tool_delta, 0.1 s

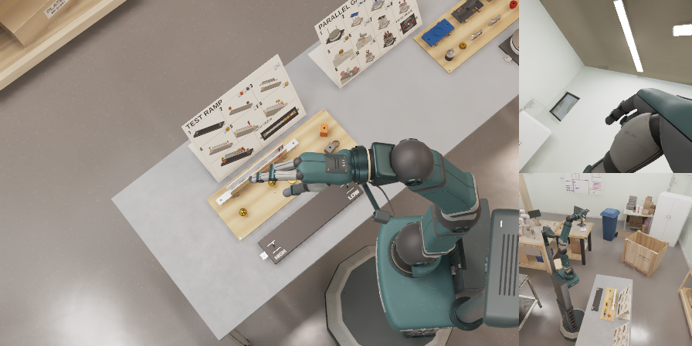R -60 1118 352, -82 56 -7, -57 -82 1, 55, tips 15 -1 126, 15 93 125, 6 44 74. Base. Camera 2363, -7 95 32, 100 8 0

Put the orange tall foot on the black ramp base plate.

R476513559504492499490t500506498i500488500m500500500 B500500500
